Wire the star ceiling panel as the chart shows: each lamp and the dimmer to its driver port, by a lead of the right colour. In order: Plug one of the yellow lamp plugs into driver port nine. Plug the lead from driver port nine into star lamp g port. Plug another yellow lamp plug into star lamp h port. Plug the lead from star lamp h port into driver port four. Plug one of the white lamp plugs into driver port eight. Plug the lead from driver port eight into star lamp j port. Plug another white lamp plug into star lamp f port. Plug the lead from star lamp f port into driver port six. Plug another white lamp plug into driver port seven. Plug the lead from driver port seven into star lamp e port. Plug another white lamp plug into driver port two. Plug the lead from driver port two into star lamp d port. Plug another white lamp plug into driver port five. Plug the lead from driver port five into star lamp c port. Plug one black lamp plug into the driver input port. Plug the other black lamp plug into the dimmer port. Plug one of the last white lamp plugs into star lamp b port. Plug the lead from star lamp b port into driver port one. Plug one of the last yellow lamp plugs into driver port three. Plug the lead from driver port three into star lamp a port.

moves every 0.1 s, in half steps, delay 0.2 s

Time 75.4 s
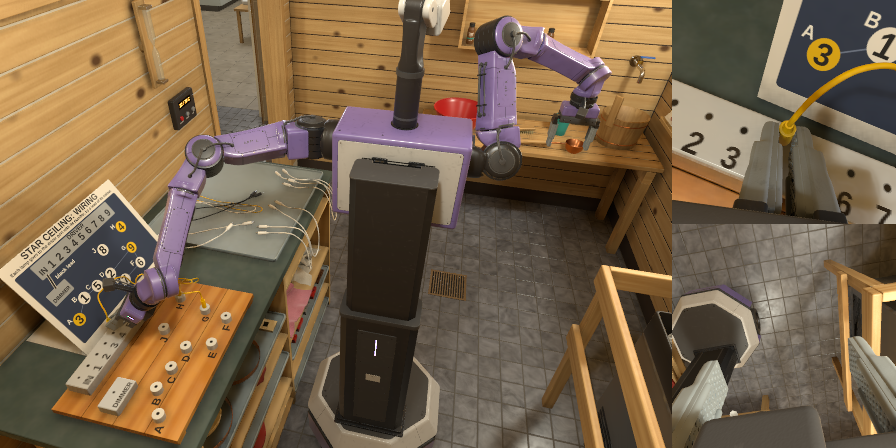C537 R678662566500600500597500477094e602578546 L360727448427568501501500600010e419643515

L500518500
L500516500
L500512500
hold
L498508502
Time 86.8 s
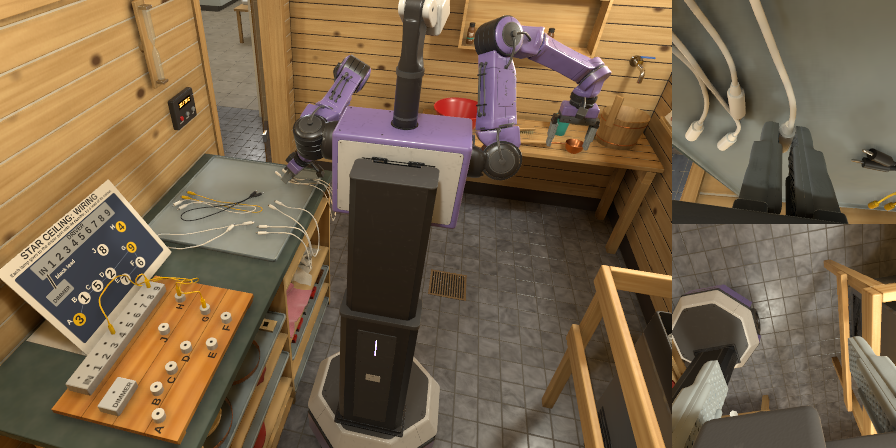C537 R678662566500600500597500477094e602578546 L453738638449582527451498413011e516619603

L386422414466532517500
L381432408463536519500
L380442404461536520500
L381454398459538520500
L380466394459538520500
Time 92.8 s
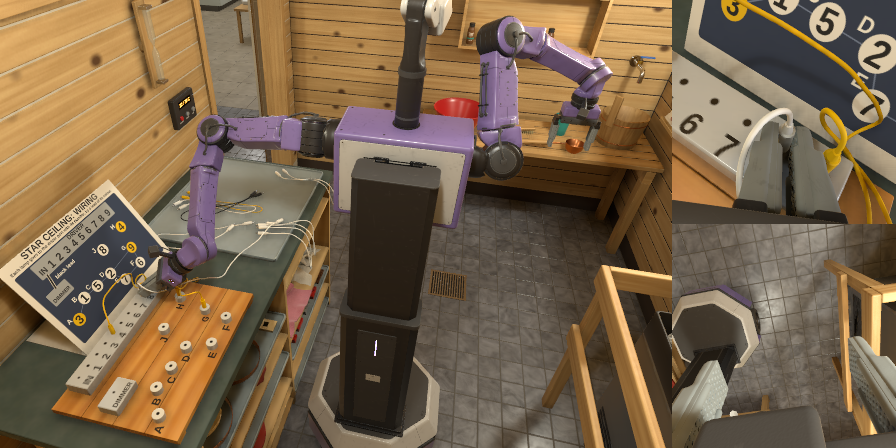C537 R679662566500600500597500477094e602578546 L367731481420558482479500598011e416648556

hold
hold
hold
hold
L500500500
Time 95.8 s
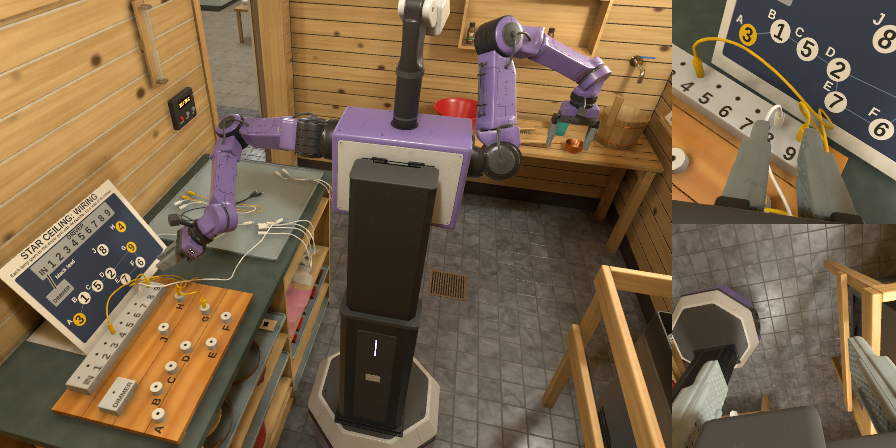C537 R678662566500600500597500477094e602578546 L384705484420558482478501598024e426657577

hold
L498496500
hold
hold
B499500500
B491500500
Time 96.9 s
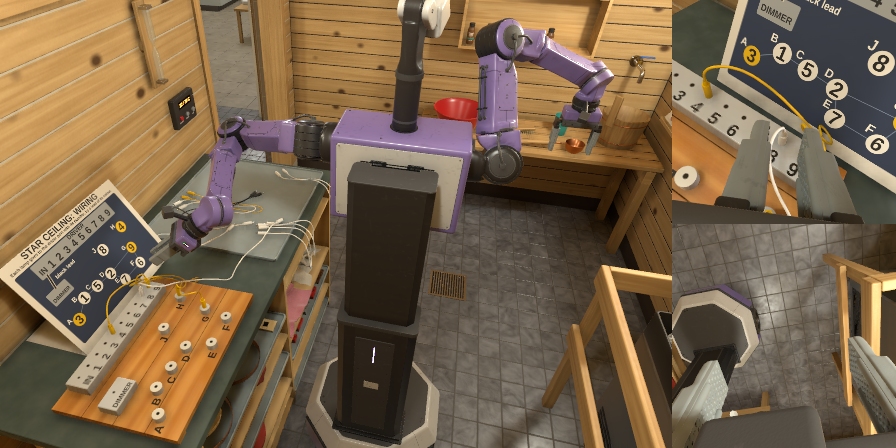C537 R677663557500600499597500476094e600578536 L382700479420557482479501598024e426657570

B463500500
L504498509500500500500 B479499501
hold
L502498509
hold
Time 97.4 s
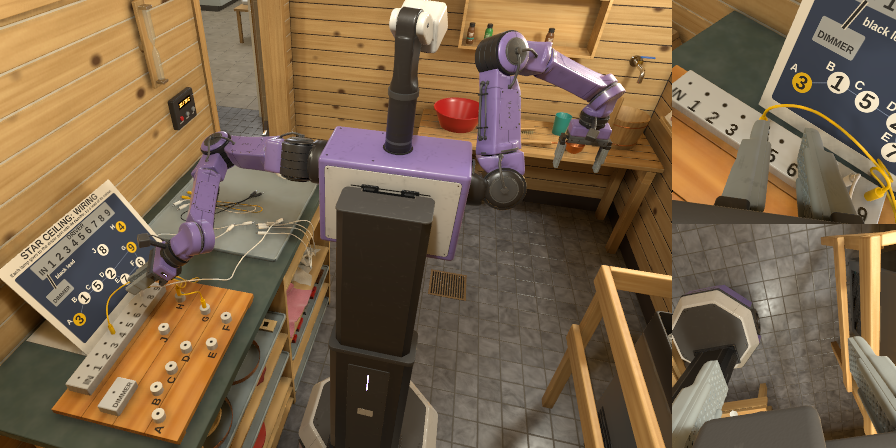C537 R671661534500600501597500476094e595577516 L376701455420558483479500598024e420657548

hold
hold
hold
hold
hold
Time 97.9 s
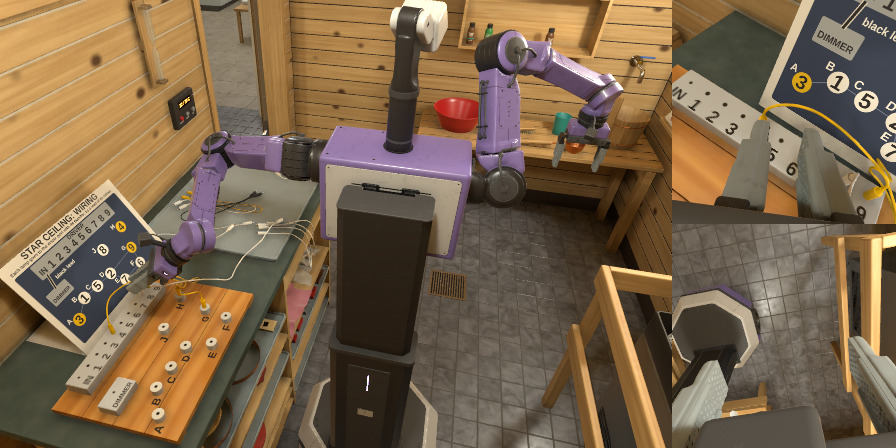C537 R671662535500600500597500476094e595578516 L376701456420558483479500598024e420657549

hold
hold
hold
L490496518504500501500 B500500500
L476494542508500502500
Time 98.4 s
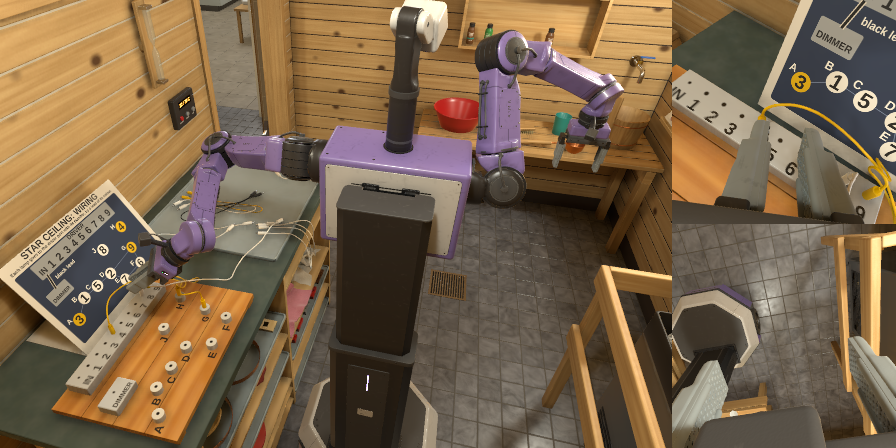C537 R671662535500600500597500476094e595578516 L376701457420558483479500598024e420657549

L458492581516500501500
L441492612522500503500
L432494634526500504500
L429496646528500502500e574484576
L434496651531500501500e571472569
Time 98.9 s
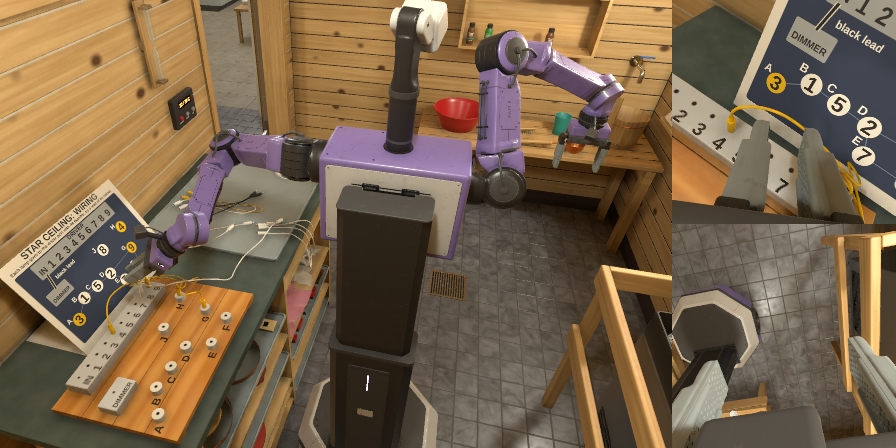C537 R671662535500600500597500476094e595578516 L371700467420558487479493598024e426659557

L441498655531500499500e569466560
L455504658532500495500e570460556
L471508661531500488500
L491508664532498483500
L513504663532496476500
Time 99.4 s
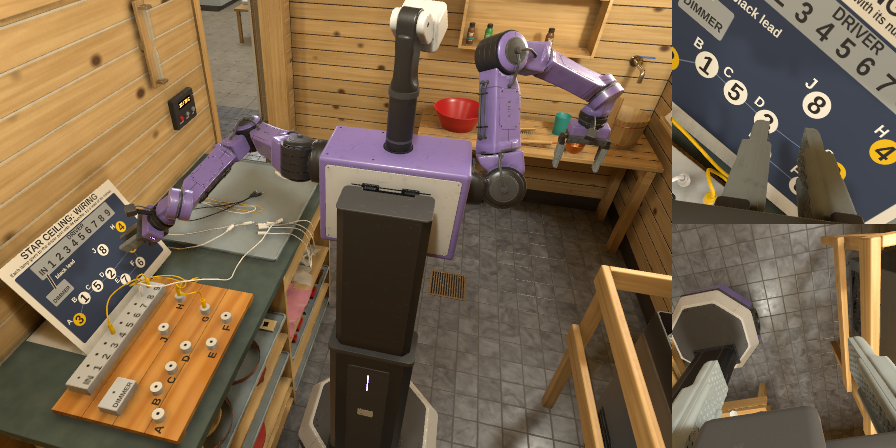C537 R671662535500600500597500476094e595577516 L357700501421561501478471593024e444652573

L541500657531496470500
L568498648529496463500
L594498633524494458500
L615500621520494453500
L630502608517494450500
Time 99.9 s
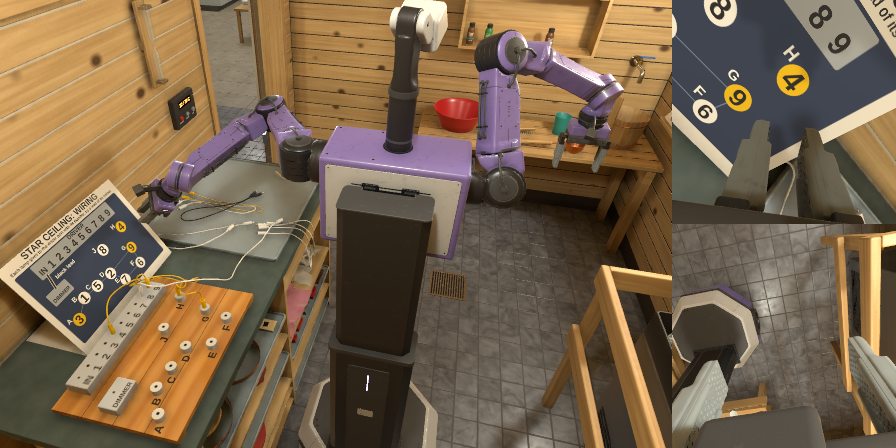C537 R671662535500600500597500476094e595577516 L361701531431572512470457585024e458641580

L639508596515494448500
L647518586514494448500
L651528576512494447500
L654540571508496446500
L655546567506496446500
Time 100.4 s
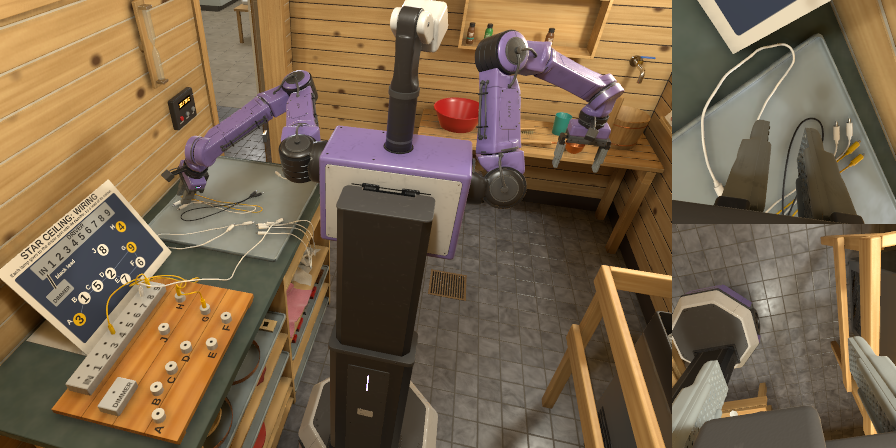C537 R671662535500600500597500476094e595577516 L387702554458588520452459578024e478624581

L655554561505496448500
L655560557505496448500
L654566552503496449500
L653570550503496449500
L647576547501496451500
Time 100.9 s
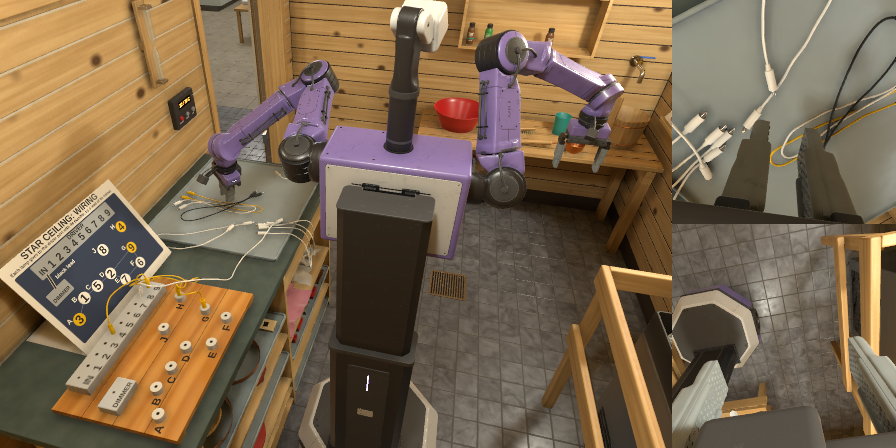C537 R671662535500600500597500476094e595577516 L421712569493597524436477574024e494616578

L638580543502496455500
L612574533500498463500e504530509
L579562521502498474500
L545540510
hold
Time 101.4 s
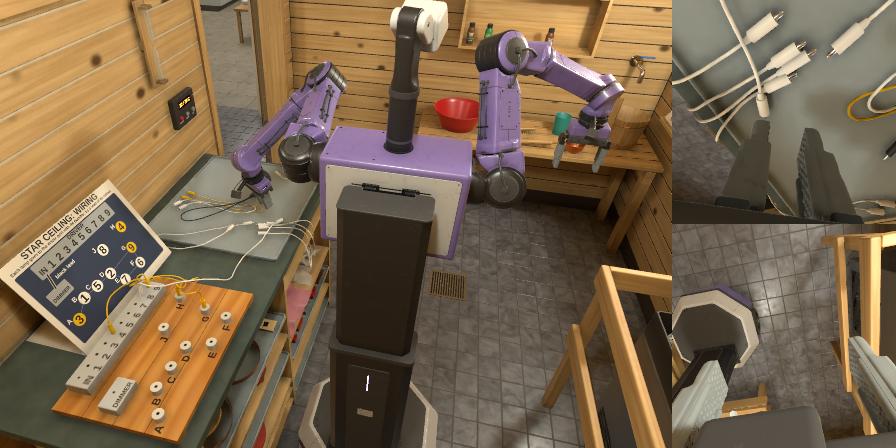C537 R671662535500600500597500476094e595578516 L448727578521595525431497572024e497619578

L506508499501500496500
hold
hold
hold
L503518503505490497492
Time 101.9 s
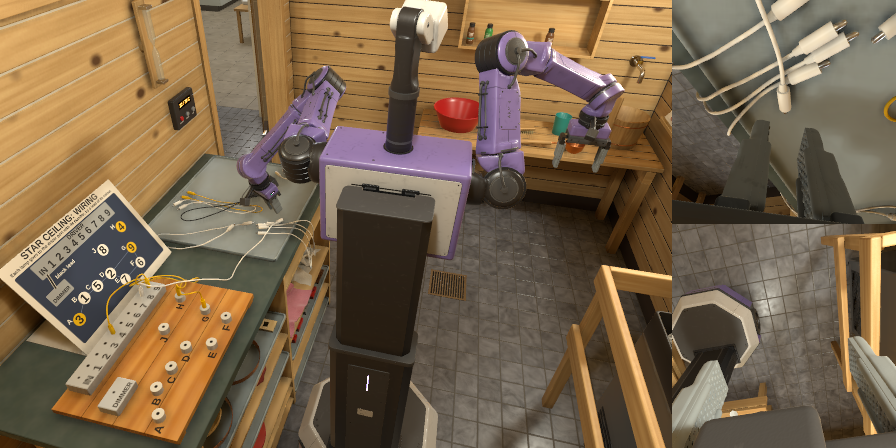C537 R671662535500600500597500476094e595578516 L452731578526593526430500572024e496621579

L505532505510480494500
L509542506512472490500
L507538506515470489500
L507538504513474488500
L505538503510478490500
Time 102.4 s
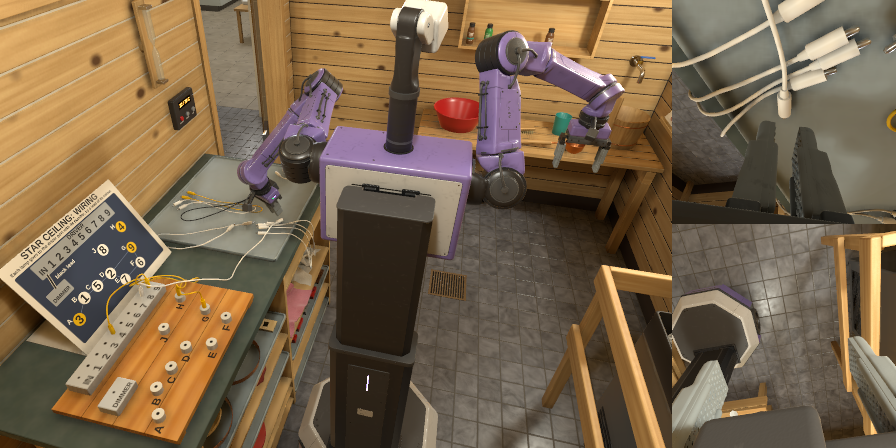C537 R671662535500600500597500476094e595578516 L453735579526591531424499565016e493624580

L503534503
L502528500
L502518500
hold
hold
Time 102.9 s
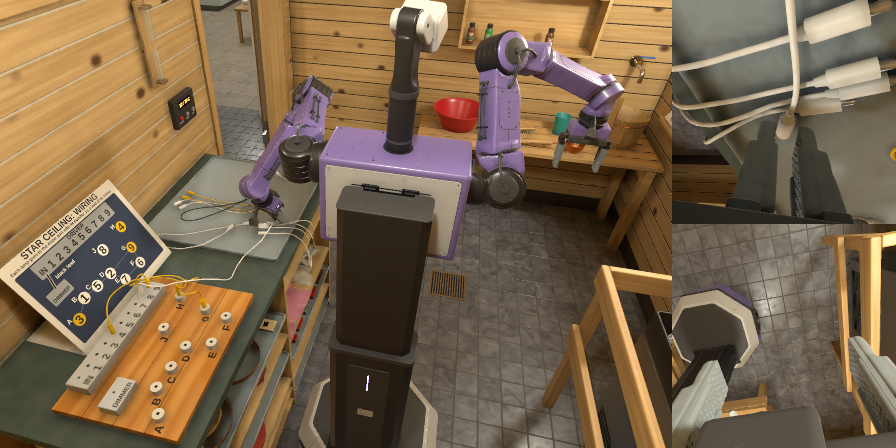C537 R671662535500600500597500476094e595578516 L454742580526587541416500554016e487630582

L500500498500500500484
hold
hold
hold
hold
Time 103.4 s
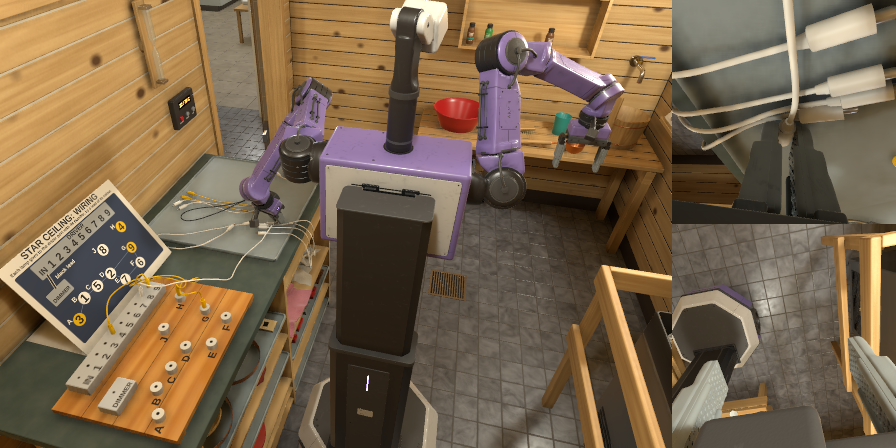C537 R671662535500600500597500476094e595578516 L454743580526587541416500554011e486631582

hold
L500480500
L497456495
L487422477491502496500
L472400449481504492500
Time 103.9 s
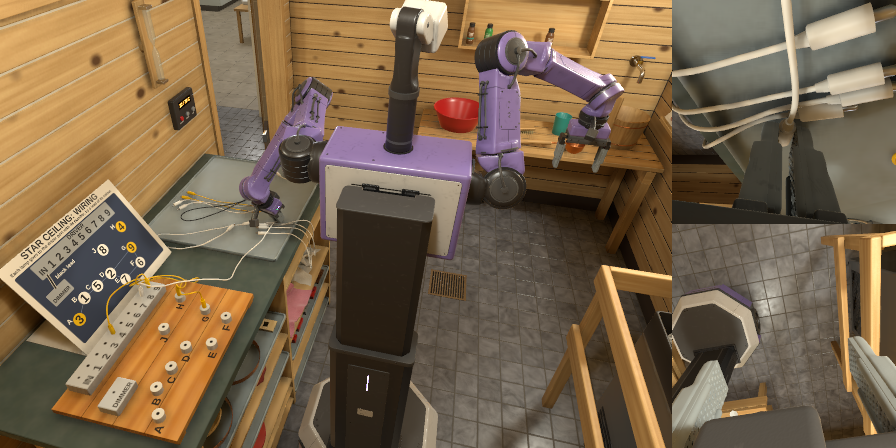C537 R671662535500600500597500476094e595578516 L454741580526587541416500554011e487628582

L458394419470506487500
L447398396461506483500e469442483
L436410380455508482500e457464491
L431422366450508485500
L425440357447508488500
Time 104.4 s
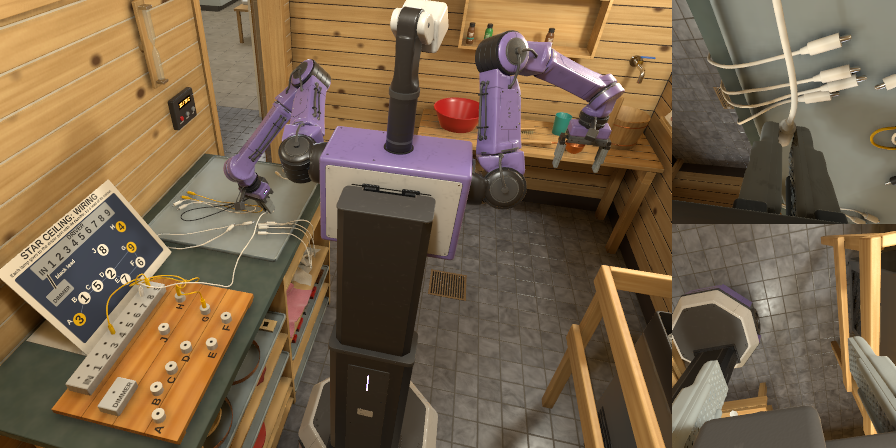C537 R671662535500600500597500476094e595578516 L445721564535591522419518555011e483615578

L422456350444508494500
L420474343445508500500
L418488343447510509500
L416496340449510519500
L416494340451510528500
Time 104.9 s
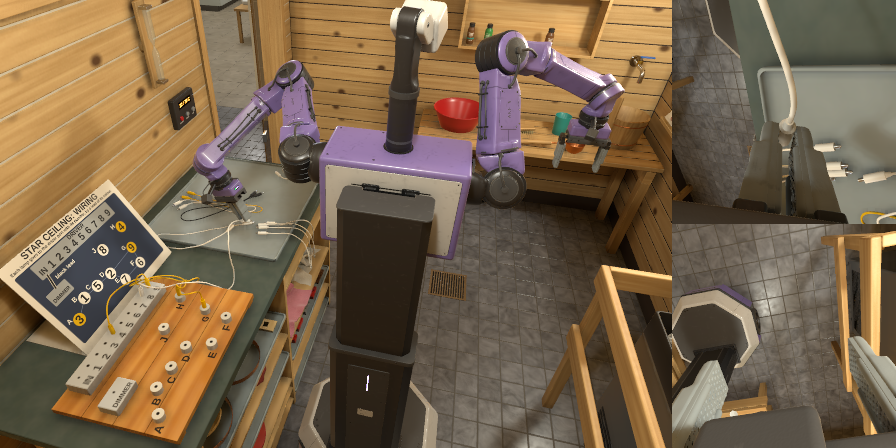C537 R671662535500600500597500476094e595578516 L432712537539592490422539550011e473617579

L417478345455510537500
L420458349460512542500
L424446354463512549500
L425446357463514555500
L431474368467514556500
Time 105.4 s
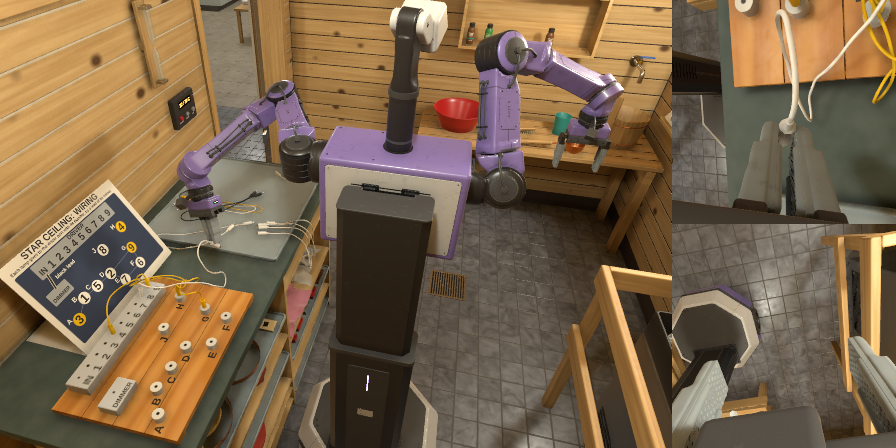C537 R671662535500600500597500476094e595578516 L414707503514589458416534543011e464634581

L436506380470514555500
L447534398475512548500
L454550412478510542500
L461560426482508537500
L469566436483508533500
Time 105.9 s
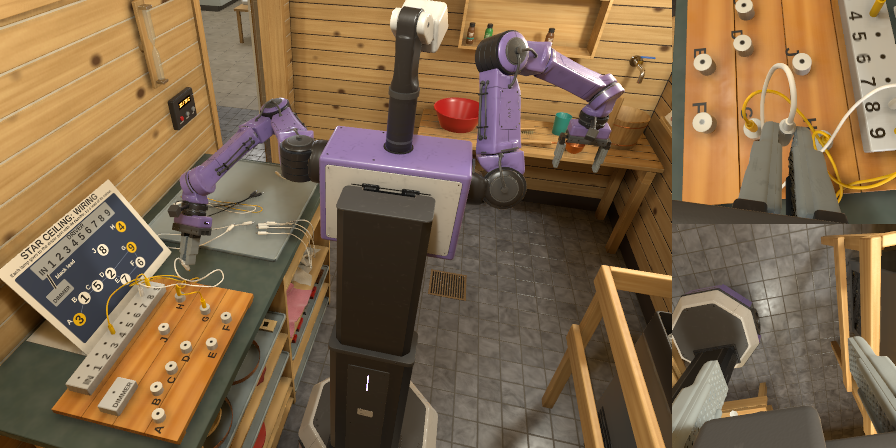C537 R671662535500600500597500476094e595578516 L402708481483580442412513545011e459645581

L476564450488506526500
L485554464492504519500
L490536479
L496518489497502505500
hold
